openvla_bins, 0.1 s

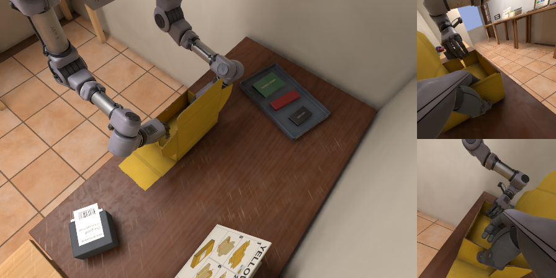R -208 -22 1020, -5 25 97, 71 -67 21, 28, tips 15 25 125, 22 68 125, 5 69 125, -13 74 121, -33 69 110. L -43 -157 1168, -28 31 91, 70 -59 42, 4, tips 18 -51 122, 23 -71 125, 5 -70 124, -13 -69 122, -33 -69 109. Base. Camera 1769, 5 -48 -87

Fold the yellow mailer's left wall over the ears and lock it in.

124 130 119 127 138 125 80 128 128 128 128 128 128 128 128 128 128 127 128 128 128 128 128 128 128 128 128 128 0 128 128 128 128 128 128 128 128 128 128 128 128 128 128 128 128 128 128
